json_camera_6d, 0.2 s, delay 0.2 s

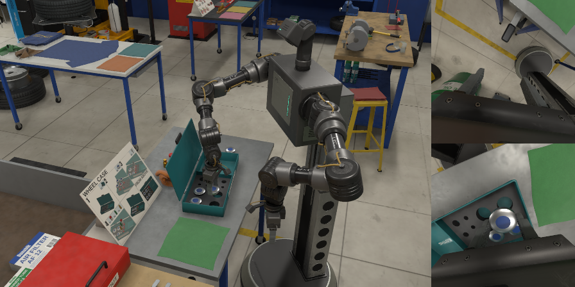R -12 209 1898, 2 84 54, -41 50 -76, 55. L 205 327 1509, 2 84 55, 2 -55 84, 79. Base. Camera 2168, -2 -84 -54
{"right": {"position": [-0.012, 0.209, 1.898], "rotation": [0.912, 0.209, -0.353, -0.409, 0.502, -0.762], "gripper": 0.055}, "left": {"position": [0.205, 0.327, 1.509], "rotation": [-1.000, 0.003, 0.029, 0.023, -0.546, 0.837], "gripper": 0.079}, "base": [0.000, 0.000, 0.000]}

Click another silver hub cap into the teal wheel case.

{"right": {"position": [-0.012, 0.214, 1.891], "rotation": [0.918, 0.205, -0.340, -0.397, 0.504, -0.767], "gripper": 0.046}, "left": {"position": [0.205, 0.326, 1.509], "rotation": [-1.000, 0.003, 0.029, 0.023, -0.546, 0.838], "gripper": 0.079}, "base": [0.000, 0.000, 0.000]}
